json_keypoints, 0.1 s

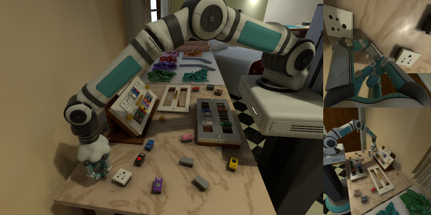R 676 297 813, 0 0 -100, -57 82 0, 36, tips 0 -47 147, -20 7 91, 8 13 147, -10 13 147, 14 4 117. Base. Camera 378 646 1294, 17 -84 -51, -98 -17 -5
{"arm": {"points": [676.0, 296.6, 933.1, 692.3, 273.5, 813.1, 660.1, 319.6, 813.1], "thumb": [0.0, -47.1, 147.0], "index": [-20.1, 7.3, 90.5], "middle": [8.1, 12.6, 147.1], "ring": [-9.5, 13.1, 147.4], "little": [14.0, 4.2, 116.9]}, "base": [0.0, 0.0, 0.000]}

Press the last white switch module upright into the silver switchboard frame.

{"arm": {"points": [674.9, 295.5, 936.7, 686.4, 278.7, 816.7, 663.5, 312.1, 816.6], "thumb": [0.0, -44.5, 146.4], "index": [-19.6, 6.7, 92.8], "middle": [8.1, 6.6, 145.1], "ring": [-8.5, 8.1, 145.4], "little": [17.0, 5.2, 112.9]}}
